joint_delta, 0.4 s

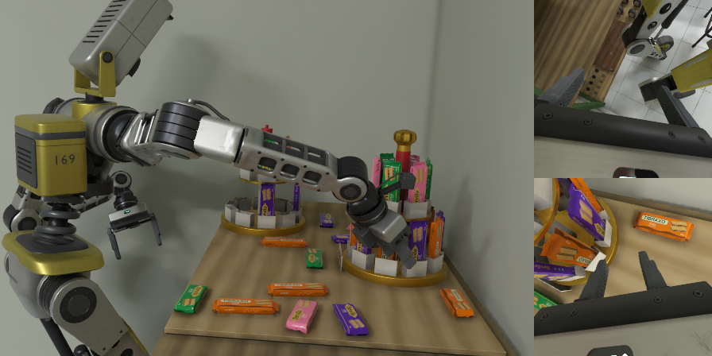R joints 56 114 -77 79 -44 41 -39, 322 -694 945, 66 -7 -75, -20 -98 -8, 46. L joints -25 7 1 134 48 -104 71, 211 112 748, -5 -62 -78, -82 47 -32, 110. Torso joints 359. Base. Camera -528 -1295 1292, 64 74 -20, 76 -65 4

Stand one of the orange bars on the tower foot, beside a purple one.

R345338701321184452867500 L500500500499500501499500 B500500500
